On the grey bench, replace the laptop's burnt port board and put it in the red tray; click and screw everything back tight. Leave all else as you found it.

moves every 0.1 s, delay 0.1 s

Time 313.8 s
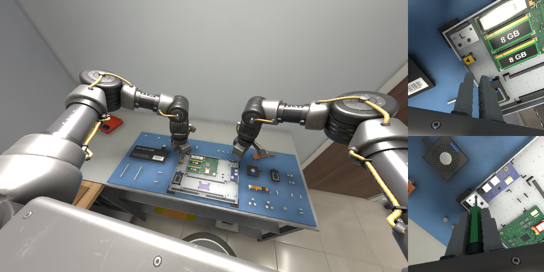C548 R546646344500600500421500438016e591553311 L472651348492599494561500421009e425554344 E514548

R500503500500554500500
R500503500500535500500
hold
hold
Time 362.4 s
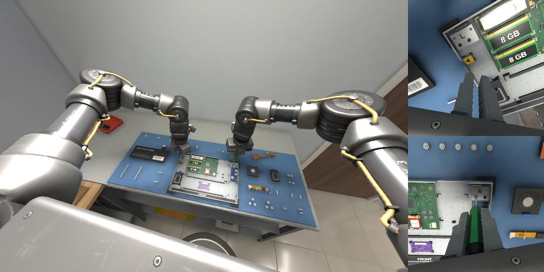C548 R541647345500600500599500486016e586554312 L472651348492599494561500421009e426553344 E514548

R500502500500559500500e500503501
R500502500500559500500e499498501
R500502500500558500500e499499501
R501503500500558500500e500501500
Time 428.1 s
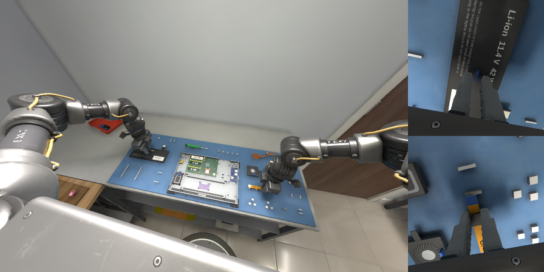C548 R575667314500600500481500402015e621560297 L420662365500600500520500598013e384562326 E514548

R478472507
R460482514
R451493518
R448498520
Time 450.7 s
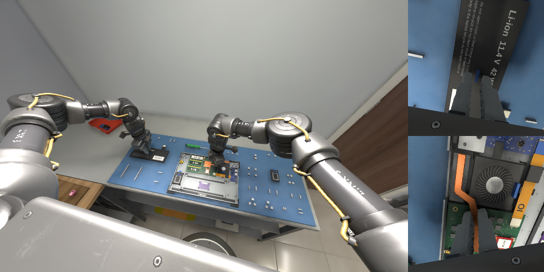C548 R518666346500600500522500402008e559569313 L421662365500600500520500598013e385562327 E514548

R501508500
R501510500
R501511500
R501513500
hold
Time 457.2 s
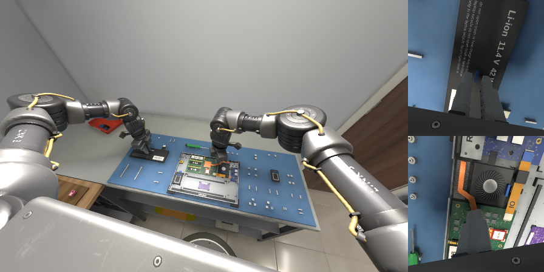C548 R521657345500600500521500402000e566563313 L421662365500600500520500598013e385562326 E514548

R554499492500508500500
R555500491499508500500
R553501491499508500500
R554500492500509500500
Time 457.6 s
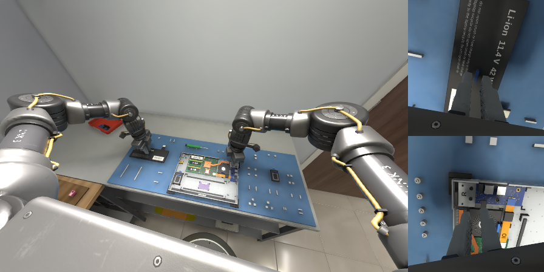C548 R541656342500600500510500401013e587560311 L420662365500600500520500598013e384562326 E514548

R554501491500509500500
R555501491500508500500e544495482
R554501491499508500500
R555499492500508500500
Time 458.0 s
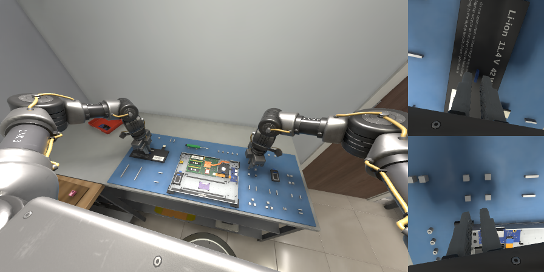C548 R564656339500600500498500400013e606560305 L420662365500600500520500598013e384562326 E514548

R554500492500508500500
R552501492500508500500
R544506493500507500500
R534510494500505500500
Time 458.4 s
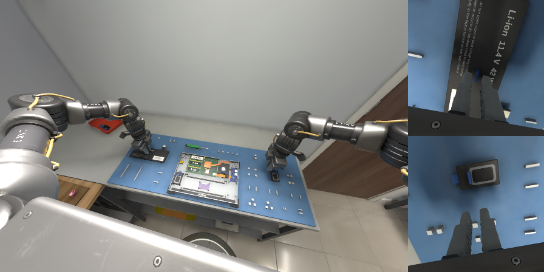C548 R586656336500600500486500401013e623559295 L420662365500600500520500598013e384562326 E514548

R517513497
R506512499500501499500
R500508500
hold
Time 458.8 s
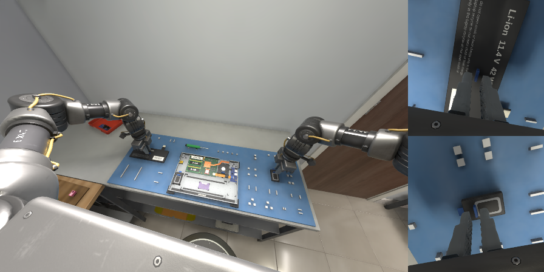C548 R596661334500600500481500402013e627562291 L420662365500600500520500598013e384562326 E514548

R499500500
hold
hold
hold
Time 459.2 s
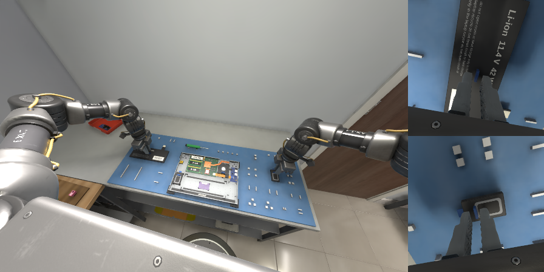C548 R596662334500600500481500402013e627562292 L420662365500600500520500598013e384562326 E514548

R499503501
R499506501
R500509500
R501509499
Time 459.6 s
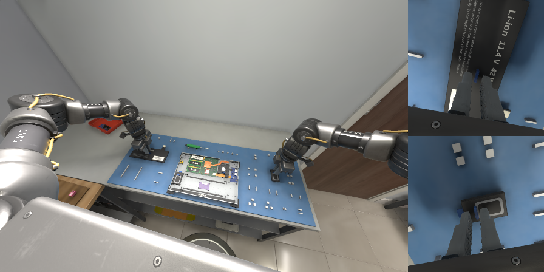C548 R595663334500600500481500402013e627563292 L421662365500600500520500598013e385562326 E514548

R501507499
R500504500
hold
hold
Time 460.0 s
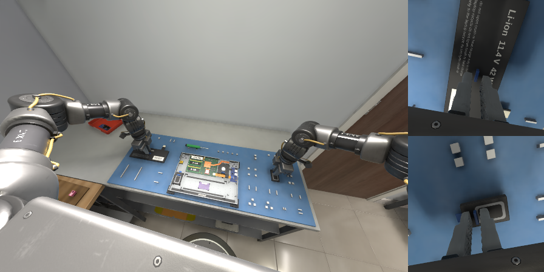C548 R595666334500600500481500402013e626565292 L420662365500600500520500598013e384562326 E514548

R500500500500500500487
hold
hold
hold
hold
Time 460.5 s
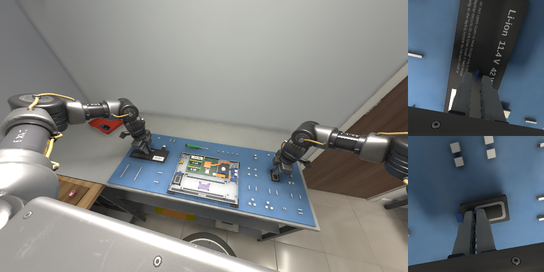C548 R595666334500600500481500402003e626565292 L420662365500600500520500598013e384562326 E514548

hold
R500495499
R499489499e502490500
R495479499e501483502
R489473497
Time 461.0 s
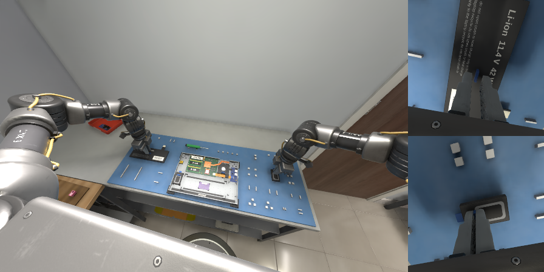C548 R595664334500600500481500402003e626563292 L420662365500600500520500598013e384562326 E514548

R473479492499500500500
R457490487
R449498485
R448500485
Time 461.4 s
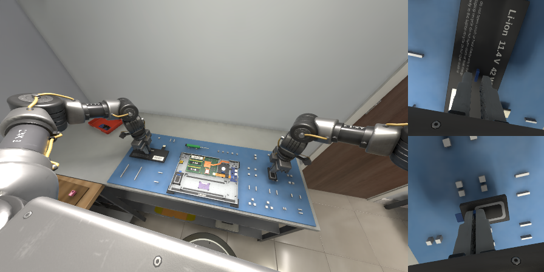C548 R585655331500600500481500402003e624558295 L420661365500600500520500598013e384562326 E514548

R448500485
R449500484e468504519
R448500484
R448499485e462497519
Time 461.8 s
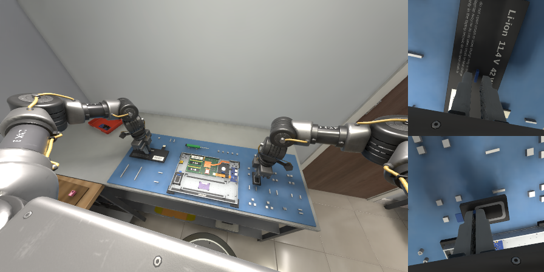C548 R563656325500600500481500402003e612561302 L420662365500600500520500598013e384562326 E514548

R451500486e460493518
R456501487
R466508489
R480515493
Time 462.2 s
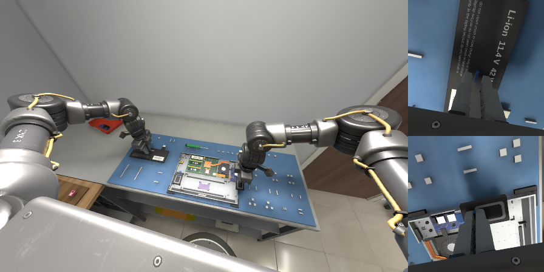C548 R541656318500600500481500402003e593561310 L421662365500600500520500598013e385562326 E514548

R492517497
R499514500
R501507500
R500502500
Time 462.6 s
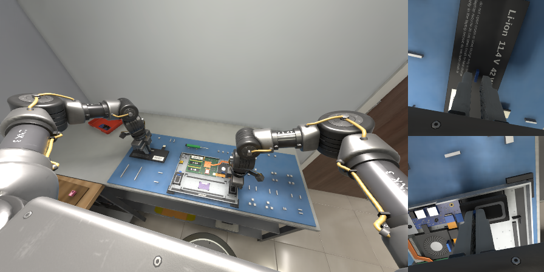C548 R537662317500600499481499402003e591566310 L420662365500600500520500598013e384562326 E514548

hold
hold
hold
hold
R500502499
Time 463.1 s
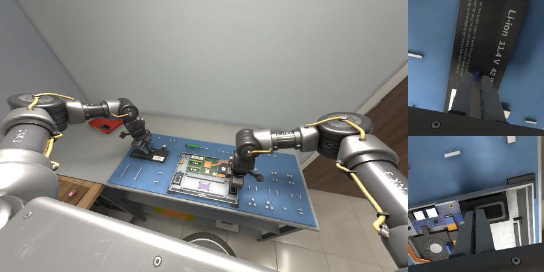C548 R537662317500600500481500402003e591566310 L421662365500600500520500598013e384562326 E514548

R500503499
R499504499
R499505500
R500505500
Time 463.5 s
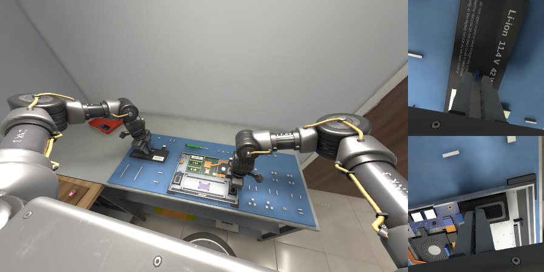C548 R537664317500600499481500402003e591567310 L421662365500600500520500598013e384562326 E514548

R500504500
R500504500
R500503500
R501503500
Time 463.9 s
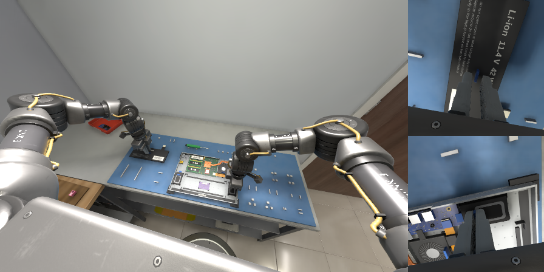C548 R537665317500600500481500402003e590568310 L421662365500600500520500598013e384562326 E514548

hold
R500500500
hold
hold
hold
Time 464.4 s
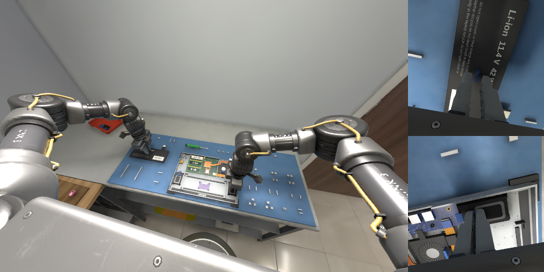C548 R537665317500600500481500402003e590568310 L421662365500600500520500598013e384562326 E514548

hold
hold
R501500500500500500510
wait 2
R500500499
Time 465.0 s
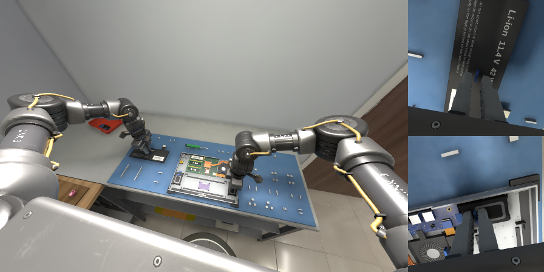C548 R537665317500600500481500402013e590568309 L421662365500600500520500598013e384562326 E514548

hold
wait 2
R500496500 L500503500
R500490500 L500506500
R502480500 L500509500
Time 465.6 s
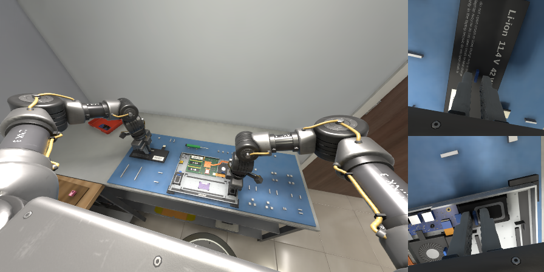C548 R537665316500600500481500402013e590568310 L420662365500600500520500598013e385562326 E514548

R506473498 L500509500
R520473493 L500507500
R534476489500500500540e533476491 L500504500500500500487
R543479486500500500540e537469488
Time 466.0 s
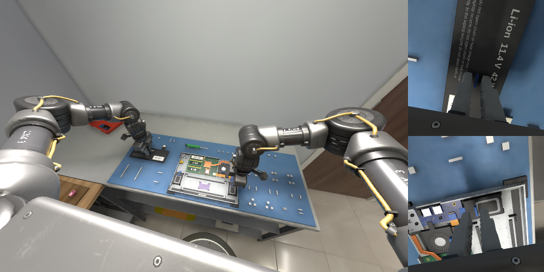C548 R541655315500600500481500402013e595561309 L421666365500600500520500598013e386564326 E514548

R545482485500500500540e540470484 L501500499
R544482485500500500540
R542483486499500500532
R538485487
